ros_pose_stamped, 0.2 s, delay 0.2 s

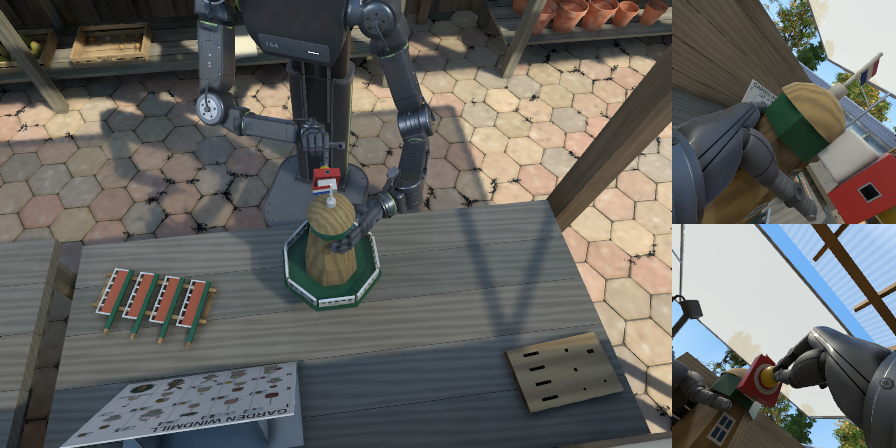R 457 179 357, 93 37 0, -3 7 100, 0, tips 11 35 105, 17 41 105, 6 37 57, -8 34 51, -18 34 46. L 563 227 306, 20 -98 -1, -98 -20 -1, 81, tips 12 25 95, 18 -107 92, 3 -106 96, -10 -107 91, -25 -103 73. Base. Camera 1032 354 1123, -49 -12 -87, -26 97 1
right_pose: {position: {x: 0.4569, y: 0.1788, z: 0.3574}, orientation: {x: 0.376, y: 0.598, z: 0.571, w: 0.418}}
right_gripper: {position: 0.0000}
right_thumb: {thumb_x: 0.0110, thumb_y: 0.0355, thumb_z: 0.1047}
right_index: {index_x: 0.0166, index_y: 0.0414, index_z: 0.1051}
right_middle: {middle_x: 0.0057, middle_y: 0.0367, middle_z: 0.0566}
right_ring: {ring_x: -0.0082, ring_y: 0.0344, ring_z: 0.0507}
right_little: {little_x: -0.0176, little_y: 0.0339, little_z: 0.0457}
left_pose: {position: {x: 0.5631, y: 0.2273, z: 0.3058}, orientation: {x: 0.546, y: -0.453, z: 0.549, w: 0.443}}
left_gripper: {position: 0.0806}
left_thumb: {thumb_x: 0.0124, thumb_y: 0.0245, thumb_z: 0.0952}
left_index: {index_x: 0.0177, index_y: -0.1073, index_z: 0.0925}
left_middle: {middle_x: 0.0031, middle_y: -0.1056, middle_z: 0.0957}
left_ring: {ring_x: -0.0104, ring_y: -0.1068, ring_z: 0.0913}
left_little: {little_x: -0.0247, little_y: -0.1029, little_z: 0.0725}
base: {forward: 0.0000, left: 0.0000, turn_left: 0.000}

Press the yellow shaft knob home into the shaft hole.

right_pose: {position: {x: 0.4647, y: 0.1807, z: 0.3565}, orientation: {x: 0.377, y: 0.599, z: 0.569, w: 0.418}}
right_thumb: {thumb_x: 0.0130, thumb_y: 0.0388, thumb_z: 0.1039}
right_index: {index_x: 0.0146, index_y: 0.0393, index_z: 0.1042}
right_middle: {middle_x: 0.0057, middle_y: 0.0365, middle_z: 0.0596}
right_ring: {ring_x: -0.0080, ring_y: 0.0343, ring_z: 0.0529}
right_little: {little_x: -0.0175, little_y: 0.0329, little_z: 0.0480}
left_pose: {position: {x: 0.5604, y: 0.2236, z: 0.3050}, orientation: {x: 0.547, y: -0.449, z: 0.547, w: 0.447}}
left_thumb: {thumb_x: 0.0125, thumb_y: 0.0249, thumb_z: 0.0948}
left_index: {index_x: 0.0177, index_y: -0.0979, index_z: 0.0986}
left_middle: {middle_x: 0.0041, middle_y: -0.1015, middle_z: 0.0978}
left_ring: {ring_x: -0.0104, ring_y: -0.1012, ring_z: 0.0948}
left_little: {little_x: -0.0237, little_y: -0.0969, little_z: 0.0782}
base: {forward: 0.0001, left: 0.0000, turn_left: 0.000}
